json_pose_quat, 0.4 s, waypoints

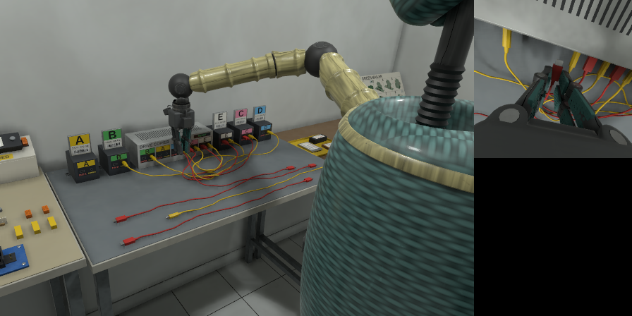R 775 -447 80, 0 0 -100, -49 -87 0, 16. Base. Camera 113 577 598, 36 -84 -41, -91 -42 6
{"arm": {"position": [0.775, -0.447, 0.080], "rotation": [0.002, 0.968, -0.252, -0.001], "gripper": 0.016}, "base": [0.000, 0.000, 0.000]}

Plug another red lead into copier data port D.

{"arm": {"position": [0.788, -0.454, 0.058], "rotation": [0.004, 0.968, -0.251, 0.002], "gripper": 0.000}}
